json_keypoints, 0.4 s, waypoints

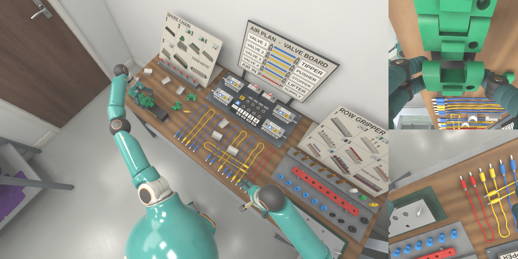R 372 11 1088, 0 0 -100, 0 100 0, 126, tips 0 -75 146, 12 74 147, -12 74 147. L 204 737 940, 18 -42 -89, 94 33 3, 50, tips 0 33 145, 12 -34 146, -12 -34 146. Base. Camera 203 96 1905, 14 34 -93, 86 -51 -6
{"right": {"points": [371.8, 10.8, 1207.7, 371.7, -62.2, 1087.7, 372.0, 83.9, 1087.7], "thumb": [0.0, -74.9, 145.6], "index": [11.5, 73.6, 146.7], "middle": [-11.5, 73.6, 146.7]}, "left": {"points": [182.9, 787.4, 1047.4, 237.1, 749.0, 941.5, 171.6, 725.7, 939.3], "thumb": [0.0, 33.0, 145.0], "index": [11.5, -33.8, 146.5], "middle": [-11.5, -33.5, 146.4]}, "base": [0.0, 0.0, 0.000]}

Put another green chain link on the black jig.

{"right": {"points": [371.9, 10.8, 1207.6, 371.8, -62.2, 1087.6, 372.0, 83.9, 1087.7]}, "left": {"points": [182.2, 786.4, 1043.2, 229.0, 745.7, 936.9, 178.0, 727.5, 935.3], "thumb": [0.0, 3.9, 135.5], "index": [11.5, -9.8, 140.6], "middle": [-11.5, -10.0, 140.4]}}
